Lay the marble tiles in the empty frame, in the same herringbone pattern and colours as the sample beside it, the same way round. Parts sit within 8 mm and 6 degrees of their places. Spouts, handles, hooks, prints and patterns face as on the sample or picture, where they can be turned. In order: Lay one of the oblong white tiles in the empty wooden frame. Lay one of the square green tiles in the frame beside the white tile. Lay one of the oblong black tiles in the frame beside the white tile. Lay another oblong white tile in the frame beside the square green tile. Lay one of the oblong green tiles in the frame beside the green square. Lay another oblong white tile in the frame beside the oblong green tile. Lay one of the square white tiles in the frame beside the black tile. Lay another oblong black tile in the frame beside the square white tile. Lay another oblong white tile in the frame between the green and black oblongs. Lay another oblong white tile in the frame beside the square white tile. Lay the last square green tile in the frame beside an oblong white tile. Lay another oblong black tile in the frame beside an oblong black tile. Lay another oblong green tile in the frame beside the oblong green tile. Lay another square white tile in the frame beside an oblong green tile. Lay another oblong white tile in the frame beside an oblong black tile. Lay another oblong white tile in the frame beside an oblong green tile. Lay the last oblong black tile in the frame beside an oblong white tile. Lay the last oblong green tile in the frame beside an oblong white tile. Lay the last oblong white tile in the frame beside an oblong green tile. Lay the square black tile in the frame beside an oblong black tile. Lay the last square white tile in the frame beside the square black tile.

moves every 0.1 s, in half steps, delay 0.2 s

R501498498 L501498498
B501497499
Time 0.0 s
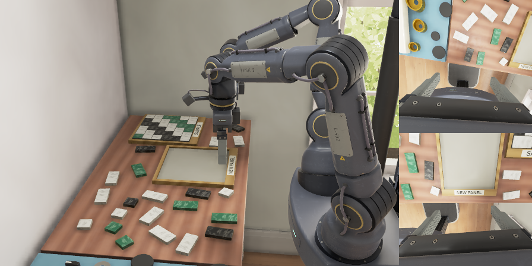C526 R524661605500600500504500600110e592568587 L512644510500600500504500600110e564567454

B504488498
L503500499 B508477496
B512465494
L501500505 B515454492
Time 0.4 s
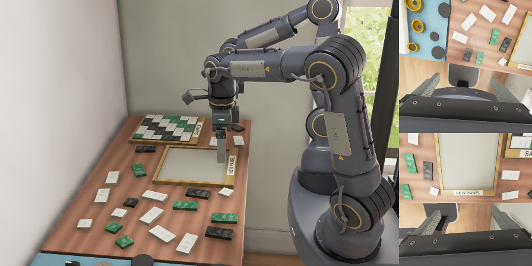C526 R523661609500600500505500600110e591568592 L511644514500600500505500600110e563567459

B517445491
R503500502 B519439489
B521436489
B521435488
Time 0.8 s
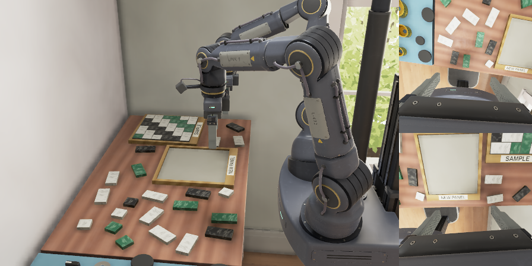C526 R520661633500600500507500600110e587568614 L505644539500600500507500600110e556567481

B521435489
B520438489
B518445491
B515452491
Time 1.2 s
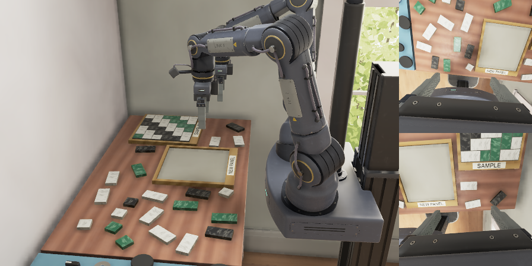C526 R517661660500600500510500600110e584568635 L500644565500600500510500599110e549567503

B512463493
B508474495
B505487498
hold
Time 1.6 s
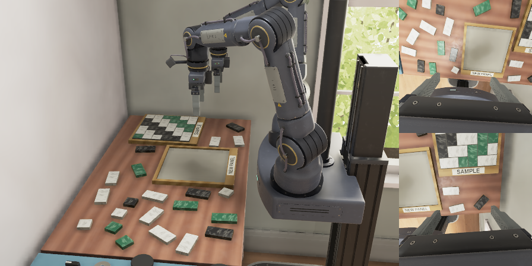C526 R515661680500600500512500599110e582568655 L496644586500600500512500599110e544567524

hold
hold
hold
hold
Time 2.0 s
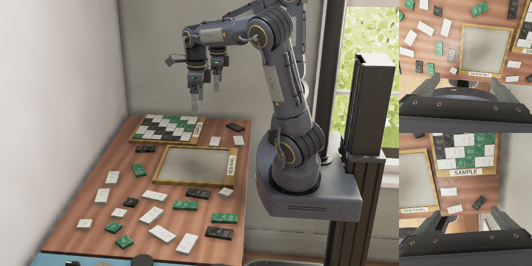C526 R515661682500600500512500599110e582568659 L496644587500600500513500599110e543566528

hold
hold
R496504484500500500460 L495506488500498500460
R487510467500502500460 L488516477500494500460
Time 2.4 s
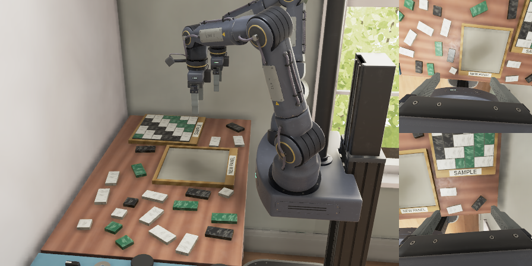C526 R515661682500600500512500599110e581568659 L496644588500600500513500599110e543567528

R474520443500504500460 L476530458500488500460
R464530420500506500460 L468542444500484500500
R457538400500506500463 L458552429500480500460
R450542389500506500500 L454558421502478501462
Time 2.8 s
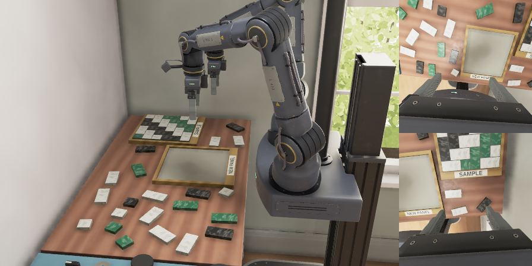C526 R510665672501600500515500599074e577569660 L491650581500600500505500600090e541567526

R447544382500506500500 L450562417502476501500
R446546380499508502500 L450562417499476502500
R448546381499508502500 L450562417499474502500
R447546382499508502500 L450562417499474502500
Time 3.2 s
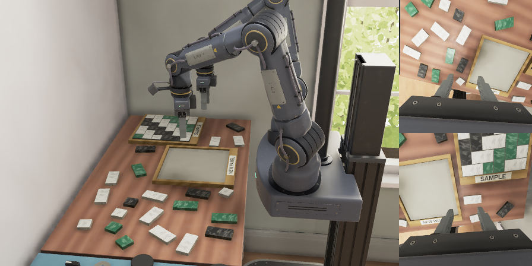C526 R501673652501600500519500598052e567570660 L482660567500600501491500600052e539568524

R447544382500508500500 L450564417500476500500
R447544385499508502500 L450562419500478500500
R448544383499508502500 L448562418500476500500
R447544385499506502500 L449560421499476502500
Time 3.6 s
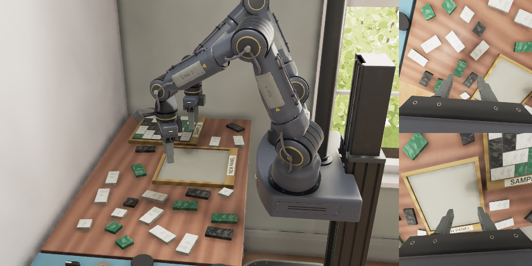C526 R489683628501600500524500597052e547574655 L471674551500600500474500597052e532571523

R447544385500506500500 L452560420499476502500
R447546385499508502500 L450562419499476502500
R448546388499508502500 L450562419499476502500
R447546385499508502500 L450562419500476500500
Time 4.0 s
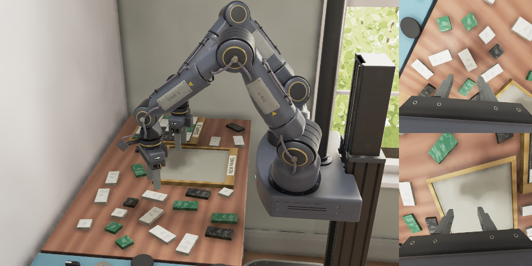C526 R477694602501600500530500595052e525584637 L459688532500600500456500590052e519579521

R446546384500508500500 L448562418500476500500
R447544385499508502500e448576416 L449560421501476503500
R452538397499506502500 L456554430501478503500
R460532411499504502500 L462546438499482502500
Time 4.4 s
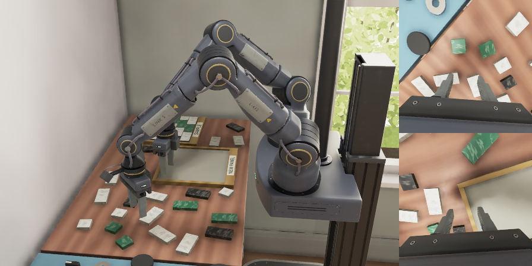C526 R467702581501600501534499594052e515594623 L449700517501600500443500582052e510587518

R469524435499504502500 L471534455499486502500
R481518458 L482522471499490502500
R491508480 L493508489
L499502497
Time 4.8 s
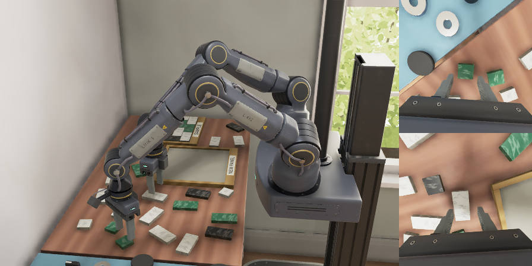C526 R459709564500600500538499593052e509607609 L442709506500600500433500575052e502598513

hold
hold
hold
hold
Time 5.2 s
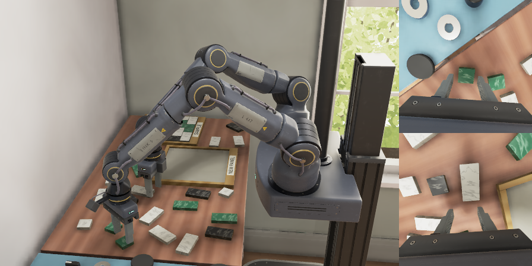C526 R458710563500600500538500593052e508610607 L441710505499600500433500574052e500599513

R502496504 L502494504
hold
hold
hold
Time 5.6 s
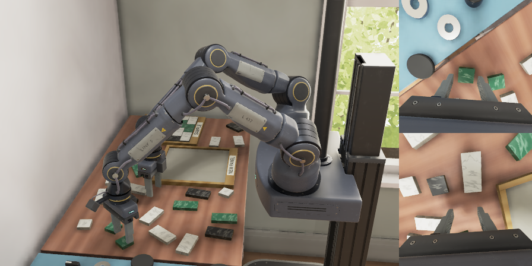C526 R458709563500600500538500593052e508609607 L441709505499600500433499574052e501599513

R488498512
R471498525 L503498502
R446500545
R431500554
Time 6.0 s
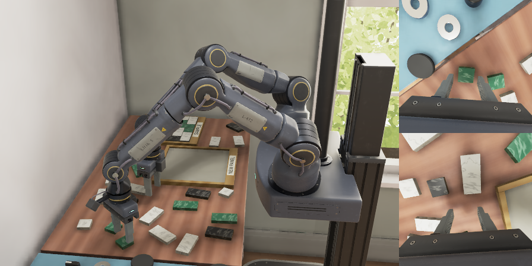C526 R455709565500600500538500593052e507610608 L441709505499600500433500574052e501599513

R434500552
R458500536
R481508517
R493516508
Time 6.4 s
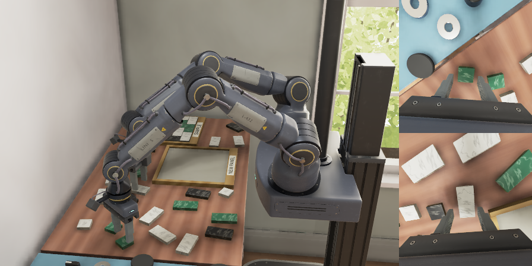C526 R443710574500600500538500593052e503617612 L441709505499600500433500574052e501599513

R502522501
R502520501 L502498501
R503516502
R501508503500500500479
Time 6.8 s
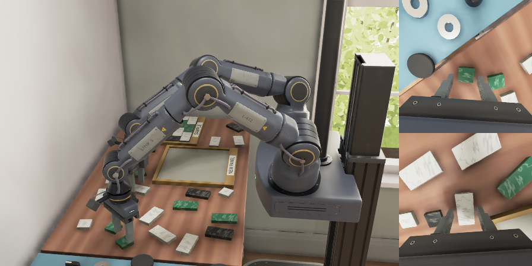C526 R442713575500600500538500593052e503620612 L441709505499600500433500574052e501599513

hold
hold
hold
hold
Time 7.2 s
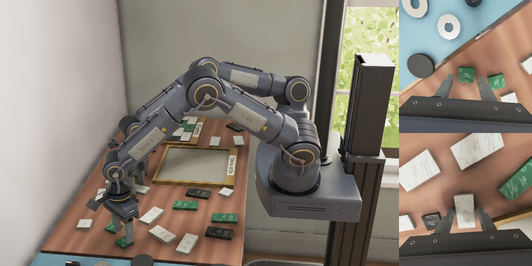C526 R442715575500600500538500593046e502621611 L441709505499600500433500574052e501599513

hold
R503496502
R503482502
R504464500
R514450504499490502500
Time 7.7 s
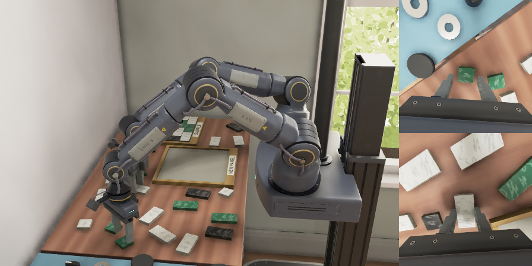C526 R442715575500600500538500593039e502621612 L441709505499600500433500574052e501599513

R533448508500478500500
R556458515500460500500
R579472519500444500500e525436545
R600486524500430500500e528436554
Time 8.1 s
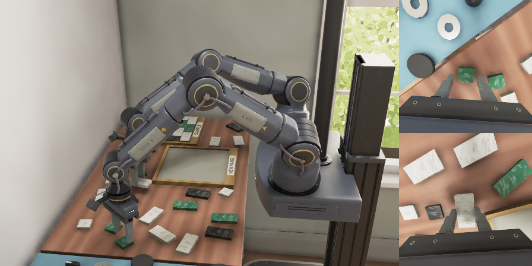C526 R446706576500600500528500596039e506610615 L441709505499600500433500574052e501599513

R610492526501422498500e530442555
R616496527501416498500
R616498527501416498500
R617500530500418500500
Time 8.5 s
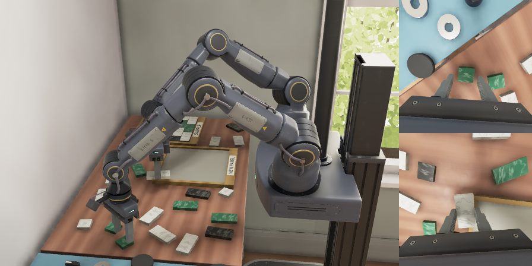C526 R466703580500600500477500597039e513597626 L441709505500600500433500574052e501599513

R617498530500418500500
R618502528501416498500
R615506526501418498500
R604512525501426498500
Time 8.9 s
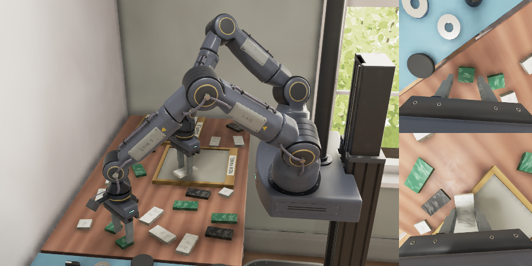C526 R487703585499600500432499573039e518590633 L441709505500600500433500574052e501599513

R590514521501436498500
R567516516501452498500
R547514511498468499500
R524508507498484499500
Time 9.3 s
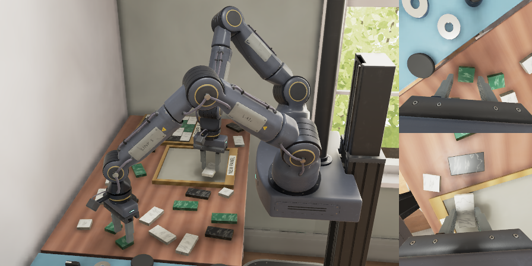C526 R510706590500600500403500523039e523586637 L441709505499600500433500574052e501599513

hold
R502498501
hold
hold
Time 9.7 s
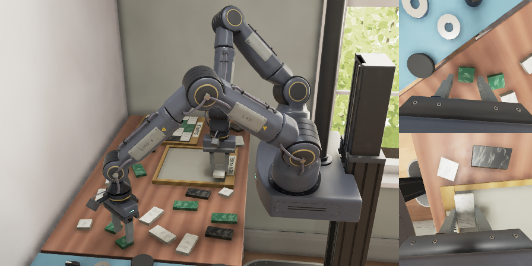C526 R514707591500600500401500513039e523586637 L441709505499600500433500574052e501599513

hold
hold
R503500499
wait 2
R502498501
hold
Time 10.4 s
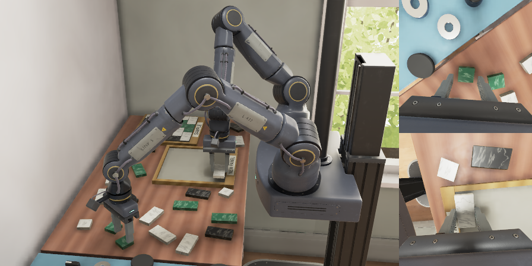C526 R514707591500600500401500513039e523586637 L441709505499600500433500574052e501599513

R502502501 L502504501
R500508500 L501514503501500498500
R500514500502500501500 L501520503
R502520501e486514489 L501522503
R503520499e486514489 L502518501
R504514498e489510491 L502512501
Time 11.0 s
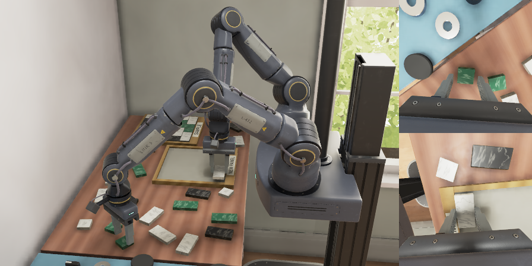C526 R513710591500600500401500513039e521587635 L441713505500600501433500574052e499602513

R505506496499500502510e493504491 L502504501499500502478
R505502499499500502508 L502500501
hold
hold
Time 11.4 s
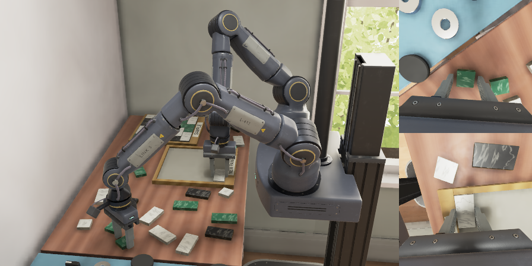C526 R514712590500600500401499513039e520589633 L441715505500600500433500574052e498602513

hold
hold
R502492501 L502488501
R502482501 L502472501
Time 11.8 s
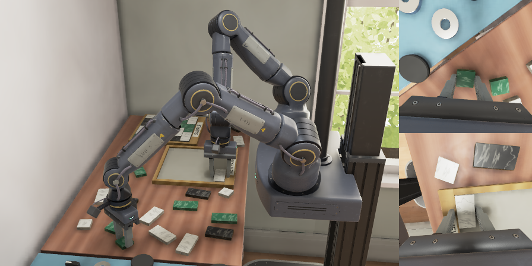C526 R514713590499600500401499513047e520589633 L441715505500600500433500574038e498602513

R504474509500500500505 L507456509500498500500
R508468521 L516448521500496500500
R514472543500498500500 L531454542498492499500
R522478569500496500500 L548466564498488499500
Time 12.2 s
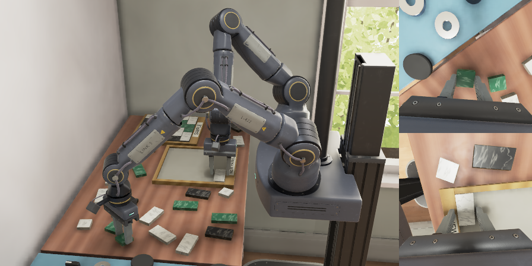C526 R514709591499600500401499513047e523586637 L442709506500600500432500573038e501597514

R529488589500494500500 L562480583500484500500
R534492607500492500500 L574488599500480500500
R537496615500492500500 L579494610500478500500
R537498617500492500500 L581496611500478500500
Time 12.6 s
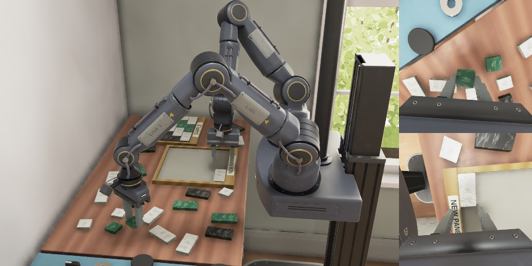C526 R518705603500600500401500511052e529582646 L450704517500600500427500568038e506590519

R536500616500492500500 L580498608501480498500
R537500615500492500500 L579498605501480498500
R537500615503494499500 L578500607500478500500
R536504616503492499500 L581498611502478501500
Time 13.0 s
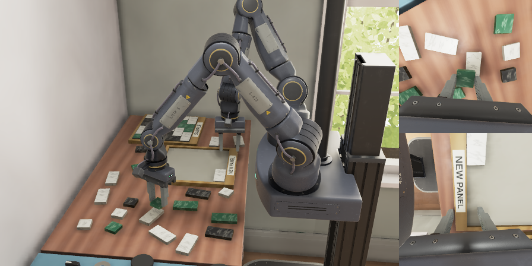C526 R525705627499600499400500505052e544578661 L466703539500600500417500556038e514582532

R535510609502492501500 L582498609502478501500
R531514597500494500500 L579498605500478500500
R525516580500494500500 L580500608501478498500
R518516555 L580498608501478498500
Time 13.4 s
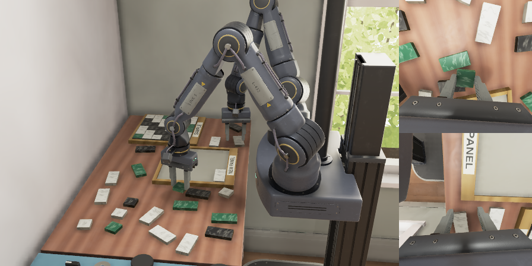C526 R533706652499600500400499499052e561576671 L484703564500600500409500541038e525578551

R509512531502496501500 L580500608501478498500
R506504513503498499500 L580504608500478500500
L575508600502480501500
L568512589502482501500
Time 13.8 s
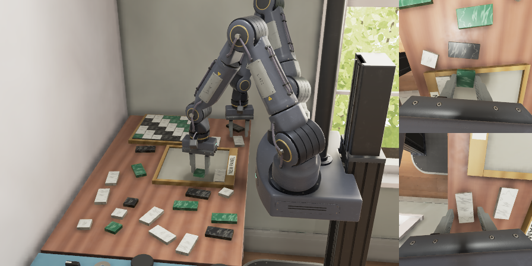C526 R536710663500600499400500496052e562578674 L501703587501600500403501526038e537578567

L554514569502486501500
L539516551501490498500
L524512530501494498500
hold
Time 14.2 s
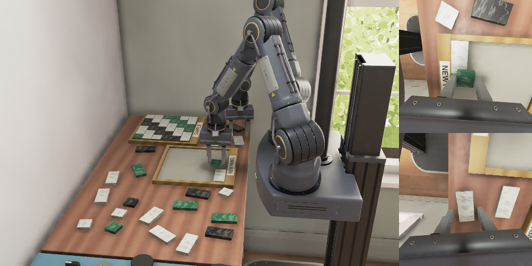C526 R536709663500600500400500496052e562578674 L514706604500600500401500515038e547582578

hold
hold
hold
hold
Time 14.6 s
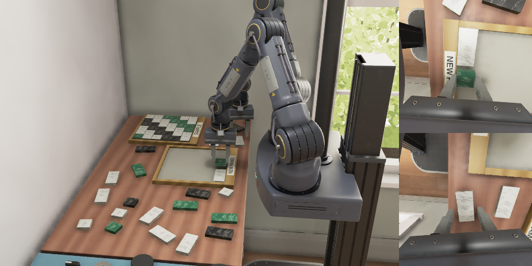C526 R536709663500600500400500496052e562578674 L515707606501600500401501513038e547582579

hold
R500498496 L501498494
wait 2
L501500498
hold
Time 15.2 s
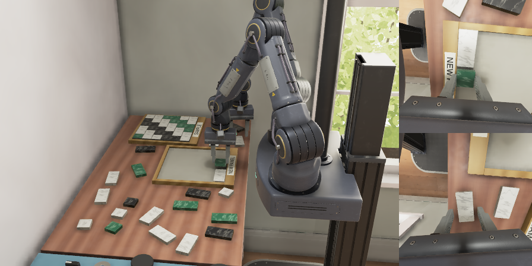C526 R536709663500600500400500496052e562578673 L515707606501600500401501513038e547582579

L501500498
L501506498
L500516496
L500522496501500503500
L502522497
L504516498
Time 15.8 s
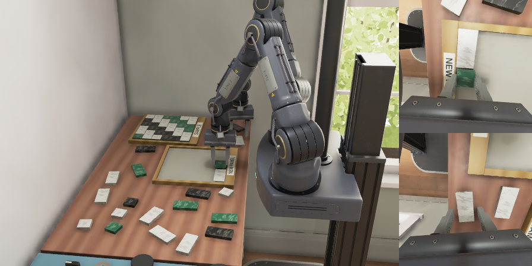C526 R536709663500600500400500496052e562578673 L515710606501600500401501513038e546583580

L503510495500500500510
L503504495500500500508
hold
hold
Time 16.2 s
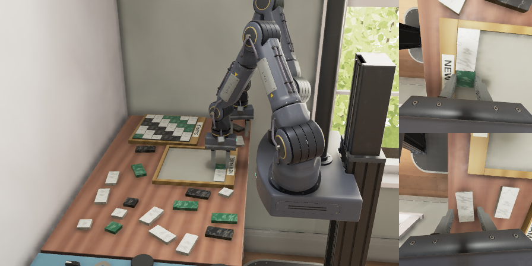C526 R536709663500600500400500496052e562578673 L515713605500600500401500513038e545585582

hold
hold
L501498498
L501490498
L500478496500502500505
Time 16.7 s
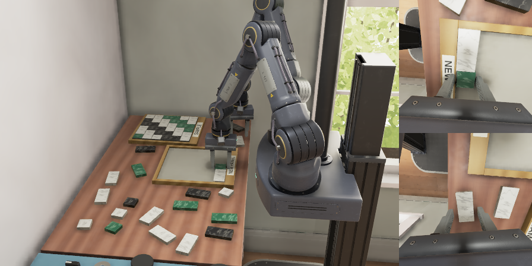C526 R536709663500600500400500496052e562578673 L515713605500600500401500513046e545585582

L500470484500508500500
L502468466500516500500
L499474439500530500500
L496482416500544500500
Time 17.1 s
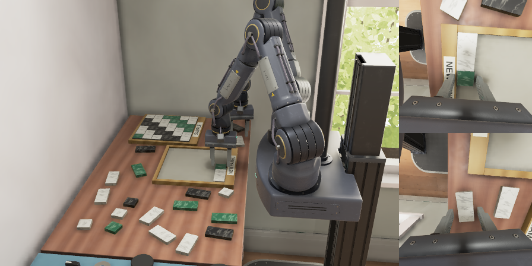C526 R536709663500600500400500496052e562578673 L515708602500600500402500518046e546581577

L496490393500556500500
L498496382500562500500
L496498374500566500500e451478401
L496498374500566500500
